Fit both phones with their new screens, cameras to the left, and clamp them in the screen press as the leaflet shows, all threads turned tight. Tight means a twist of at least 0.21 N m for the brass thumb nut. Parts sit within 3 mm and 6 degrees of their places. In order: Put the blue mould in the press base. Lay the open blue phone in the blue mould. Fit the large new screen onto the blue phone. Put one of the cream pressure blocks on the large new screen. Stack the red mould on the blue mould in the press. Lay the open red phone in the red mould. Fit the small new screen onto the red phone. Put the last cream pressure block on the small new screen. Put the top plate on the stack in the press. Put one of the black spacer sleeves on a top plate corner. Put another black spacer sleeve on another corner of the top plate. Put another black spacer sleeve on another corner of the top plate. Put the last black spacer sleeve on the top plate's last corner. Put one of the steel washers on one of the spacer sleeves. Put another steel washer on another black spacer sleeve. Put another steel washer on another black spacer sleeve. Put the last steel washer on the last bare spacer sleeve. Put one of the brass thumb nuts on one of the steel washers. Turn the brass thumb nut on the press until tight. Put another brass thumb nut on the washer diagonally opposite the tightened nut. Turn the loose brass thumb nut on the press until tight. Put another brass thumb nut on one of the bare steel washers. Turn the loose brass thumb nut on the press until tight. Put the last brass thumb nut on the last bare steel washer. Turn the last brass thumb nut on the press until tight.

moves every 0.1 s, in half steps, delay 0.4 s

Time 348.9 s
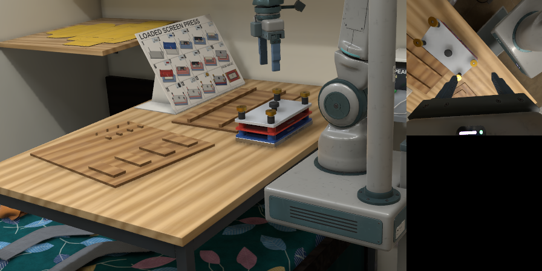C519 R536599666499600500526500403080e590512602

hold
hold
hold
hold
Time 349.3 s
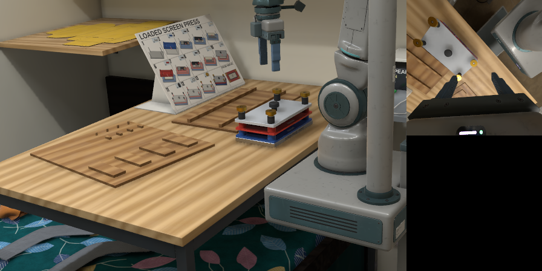C519 R536599666500600500526500403080e590512602

hold
hold
hold
hold
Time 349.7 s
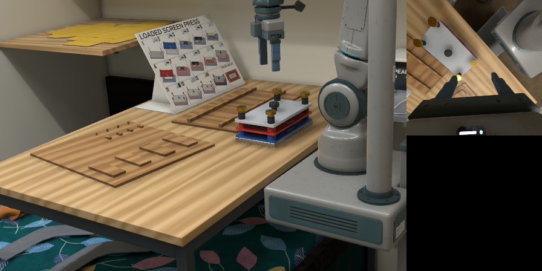C519 R536599666500600500526500403080e590512602

done
